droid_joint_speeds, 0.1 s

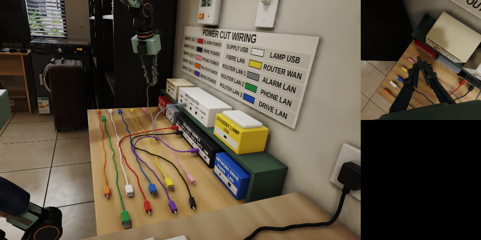R joints -25 37 7 86 2 39 -21, 577 345 910, 24 24 -94, 76 -64 3, 15. Torso joints 288. Camera 307 -653 1129, 36 86 -36, 93 -36 8

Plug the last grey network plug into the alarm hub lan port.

[-0.36, 0.23, -0.35, -0.12, -0.03, -0.10, 0.81, 1.00, 0.000]
